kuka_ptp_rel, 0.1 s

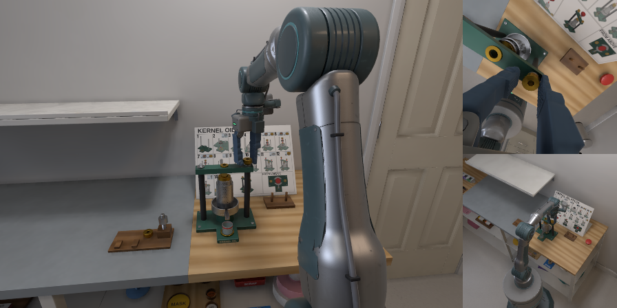R joints -5 14 91 -1 75 164, 539 39 227, 0 -1 -100, 35 -94 1, 37. Torso joints 71. Base. Camera -180 167 515, 93 -8 -35, -9 -100 -1

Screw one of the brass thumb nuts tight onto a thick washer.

PTP_REL {A1 -0.09, A2 0.19, A3 -0.23, A4 0.00, A5 0.03, A6 -5.40}
